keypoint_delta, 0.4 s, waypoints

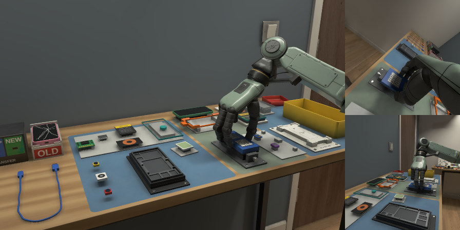R 182 360 822, 0 100 0, -92 0 -40, 48, tips 20 23 148, 31 90 150, 8 91 149, -13 49 77. Base. Camera 408, 0 33 94, 100 1 0

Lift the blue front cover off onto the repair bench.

R500484499486500496514500507t504544485i498476494m499476492r500501495 B500500500
